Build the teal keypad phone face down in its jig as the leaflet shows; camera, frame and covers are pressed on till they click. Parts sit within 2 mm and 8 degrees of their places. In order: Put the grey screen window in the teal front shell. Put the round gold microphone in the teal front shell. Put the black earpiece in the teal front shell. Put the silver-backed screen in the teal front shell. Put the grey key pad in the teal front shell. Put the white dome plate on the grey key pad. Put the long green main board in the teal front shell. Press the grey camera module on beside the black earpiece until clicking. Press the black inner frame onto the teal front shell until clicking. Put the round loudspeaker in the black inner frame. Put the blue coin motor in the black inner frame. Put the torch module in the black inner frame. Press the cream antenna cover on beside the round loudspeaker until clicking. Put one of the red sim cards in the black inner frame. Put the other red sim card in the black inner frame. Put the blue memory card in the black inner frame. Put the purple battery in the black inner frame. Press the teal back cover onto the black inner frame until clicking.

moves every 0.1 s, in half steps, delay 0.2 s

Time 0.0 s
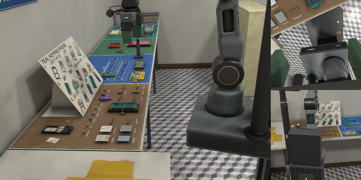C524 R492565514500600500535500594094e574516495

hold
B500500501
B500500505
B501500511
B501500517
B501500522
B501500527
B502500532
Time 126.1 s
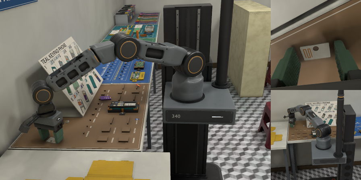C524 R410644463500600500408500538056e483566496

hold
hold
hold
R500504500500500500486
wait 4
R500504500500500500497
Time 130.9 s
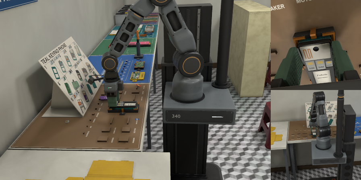C524 R467636519500600500511500599048e520521524

R500484500
R500482500
hold
R500498500
hold
hold
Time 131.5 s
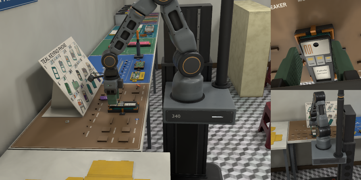C524 R467634519500600500511500599048e523520524

hold
R500506500
R500512500500500500469
hold
hold
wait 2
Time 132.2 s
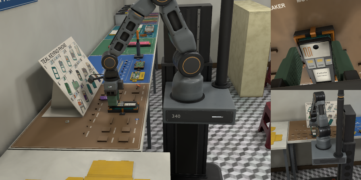C524 R467635519500600500511500599048e521521524

hold
hold
hold
R500502500
R500506500
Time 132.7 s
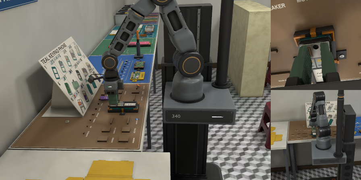C524 R467635519500600500511500599017e521521524

R500510500
R500514500
R500516500
R500516500
R500520500
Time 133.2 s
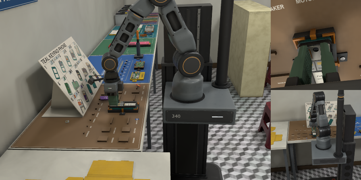C524 R467637519500600500511500599017e520521524

R500522500
hold
hold
R500510500
R500496500
R500486500
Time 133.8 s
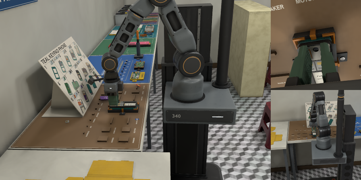C524 R467637519500600500511500599017e520521524

R500480500
R500486500
R500494500
R500498500
hold
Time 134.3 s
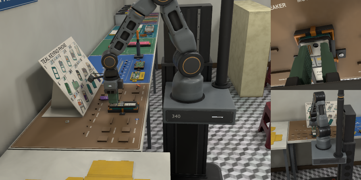C524 R467634519500600500511500599017e522521524

hold
B497500500
B490500500
B479500500
B467500500
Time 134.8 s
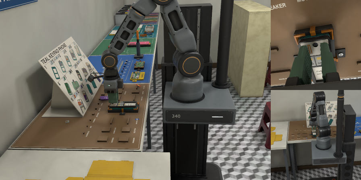C524 R467634519500600500511500599017e522520524

B456500500
B447500500
B441500500
B435500501
B432500501
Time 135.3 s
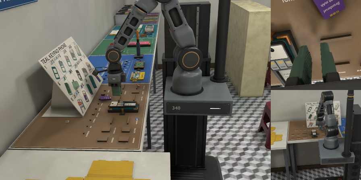C524 R470634540500600500511500599017e525520542

B430500501
B432500500
B435500500
B440500500
B447500500
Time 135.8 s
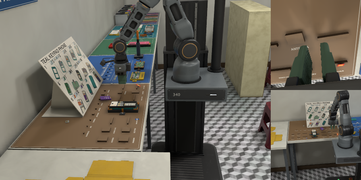C524 R475634575500600500511500599017e530520577

B455500500
B465500500
B477500500
B489500500
hold
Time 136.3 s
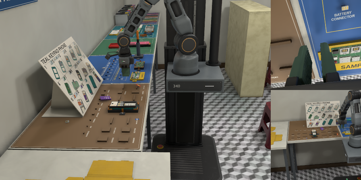C524 R479634599500600499511501599017e534520603

hold
hold
hold
R510492487500500500509
R524488469
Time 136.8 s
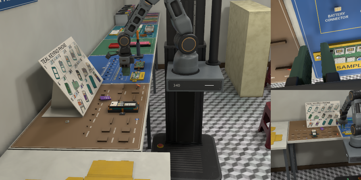C524 R479634600500600500511500599017e535520606

R548490442
R563498422
R563510420
R553522435
R532530460
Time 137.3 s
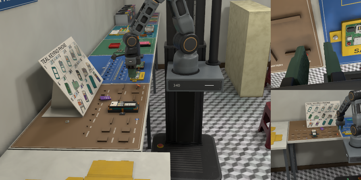C524 R489632587500600500511500599026e542518603

R512530484
R503520496
hold
hold
hold
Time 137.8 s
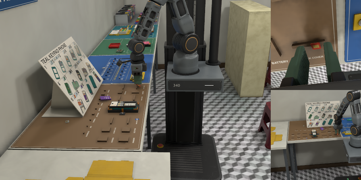C524 R495638580500600500511500599026e540519599

hold
R508510499
R516522500500502502500
R514522500
R506516499
hold
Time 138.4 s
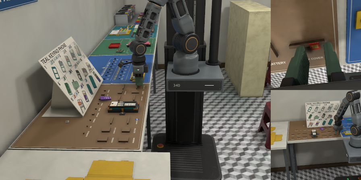C524 R497641580499600500512500599026e539519598

R500502500
hold
hold
hold
R500502500500500498486
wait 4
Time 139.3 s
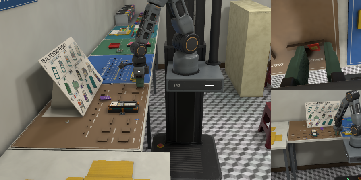C524 R497642580500600500512500599026e538520598

hold
R500490498
R500470498
R496448483499500494500
R486434454500500488500
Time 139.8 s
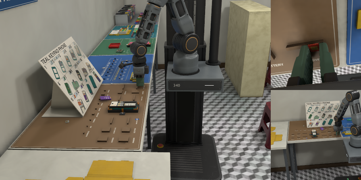C524 R497642580500600500512500599014e539520598

R475440420498500482500
R466464396497500477500
R461486384498500473500
R460496377496498473500
R462498378496498473500
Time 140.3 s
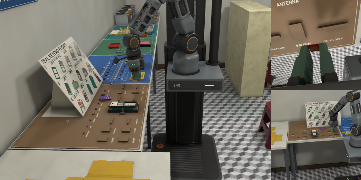C524 R493628566512599499512500599014e540520596

R462498378496500473500
R460498379496500473500
R460500381495500475500
R465506390497500479500
R470518407498500484500
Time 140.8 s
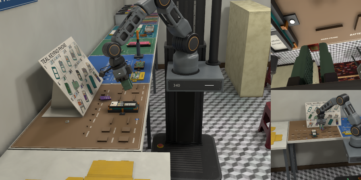C524 R482627534535594497511500599014e522533578

R480528437497500490500
R488532468499502494500
R495526489
R498514498
R500506500
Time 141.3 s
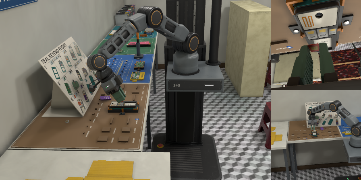C524 R476631514547588495511500599014e512551566

hold
hold
hold
R498504502500498500500
R496510501
R498508502500498500500
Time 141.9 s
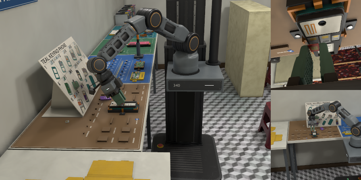C524 R476633514547588495511500599014e511553565

hold
hold
hold
hold
R500500498
hold
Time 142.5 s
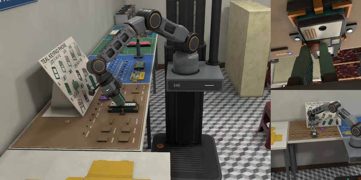C524 R475634514547588496510500599014e511553565

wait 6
R500500502
hold
hold
hold
hold
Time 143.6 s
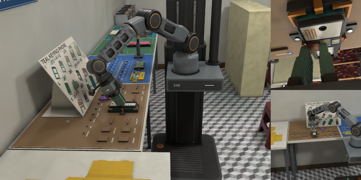C524 R475634514547588496510500599014e511553565

hold
R500500500500500500506
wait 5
R500494500
R500482500
R500480500
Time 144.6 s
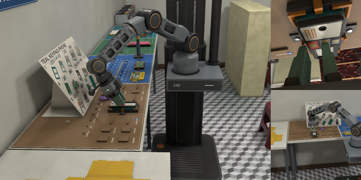C524 R475634514547588496510500599020e510553565

hold
hold
hold
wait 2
R498484512500500500492
R494472531
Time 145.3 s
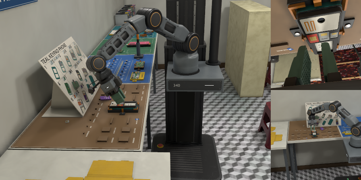C524 R475632514547588496510500599020e511552566

R486470571
R479482606
R476490628
R476494632
R476498634
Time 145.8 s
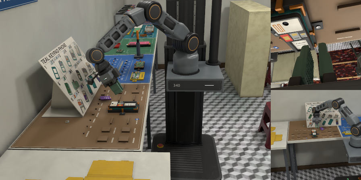C524 R472626531547588495510500599012e512545573

R476500634
R476500634500496500500
R474500634498492500500
R473500636496480501500
R475500636492464503500
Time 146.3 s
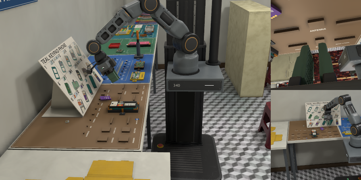C524 R466626565547588495509501600012e511537589

R475500636487452504500
R473500638485448506500
R473502638485444508500
R471502635485440510500
R462502632484436514500
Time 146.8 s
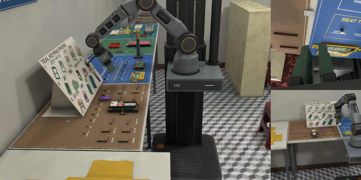C524 R460626601544590501474512596012e509536603

R446502626484436516500
R421502606483436518500
R396504583483438520500
R377506540483440522500
R367508498485442524500
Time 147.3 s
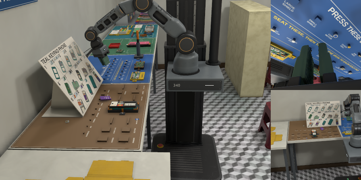C524 R446626632529595507425518564012e507539616

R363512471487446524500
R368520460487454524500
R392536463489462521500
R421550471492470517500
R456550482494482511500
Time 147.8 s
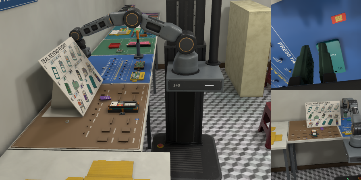C524 R413630630507600503403506522012e492559617

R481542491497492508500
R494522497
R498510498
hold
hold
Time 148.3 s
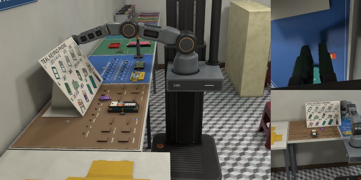C524 R405639627500600500401500511012e487573617

hold
R511494510500504500500
R523490521499512504500
R527488526498540512500
R521490525497570520500
R513490524494588525500
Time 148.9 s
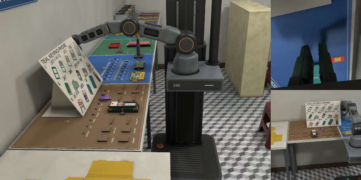C524 R407639629499600500401499515012e489568618

R505490525490594527500
R493494523484594528500
R481498522480592528500
R472500514476590527500
R468500510474586527500
